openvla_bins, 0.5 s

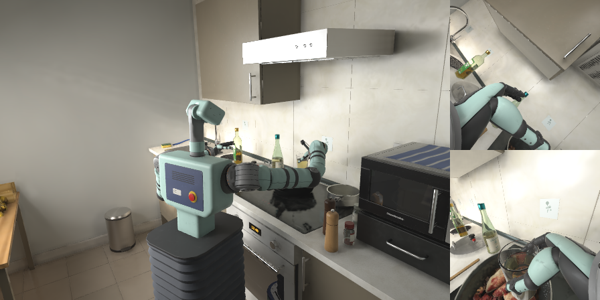R 444 55 1741, -51 54 67, 67 -23 70, 58, tips 12 4 105, 17 75 107, 3 74 105. L 36 -28 1825, 95 -15 -28, -22 33 -92, 81, tips 13 10 103, 18 -89 104, 3 -89 105. Base. Camera 741, -5 -96 -26

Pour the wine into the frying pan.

140 152 163 107 147 94 136 128 128 128 128 128 128 128 128 128 128 128 128 128 128 128 255 128 128 128 128 128 128 128 128 128 128 128 128
